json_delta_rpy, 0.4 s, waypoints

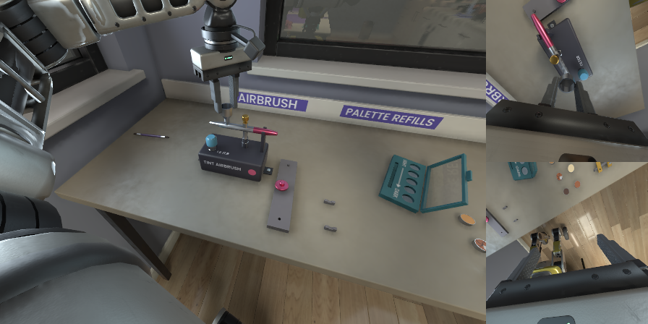R 334 -282 315, 0 0 -100, 0 -100 0, 110. L 449 294 182, 0 0 -100, -90 44 -1, 30. Base. Head 31 45. Camera 110 42 406, 61 37 -70, 52 -86 0

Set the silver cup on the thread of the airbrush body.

{"right": {"position": {"x": 0.9, "y": 0.6, "z": 0.5}}, "left": {"position": {"x": -1.3, "y": 0.3, "z": -2.0}, "rotation": {"roll": 0.3, "pitch": 0.4, "yaw": -52.2}, "grip": 0.22}}
